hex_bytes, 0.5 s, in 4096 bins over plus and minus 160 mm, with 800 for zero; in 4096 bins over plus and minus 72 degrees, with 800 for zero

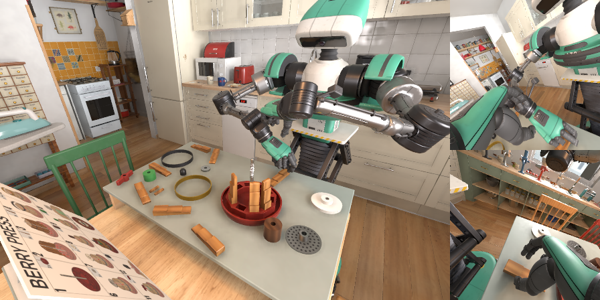R 215 432 704, 20 96 19, 71 -1 -70, 44, tips 15 17 124, 23 76 125, 7 76 126, -10 40 66, -21 39 59. L 166 246 631, 10 89 44, 31 39 -87, 40, tips 15 -19 124, 24 -74 125, 7 -74 125, -10 -40 66, -22 -39 59. Base. Camera 595, -1 45 89, 100 3 0

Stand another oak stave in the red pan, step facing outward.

7FD7FF9078008008008B5800800800800800800800800800800800800800800800800800800800800800971800800800800800800800800800800800800800800800800800800
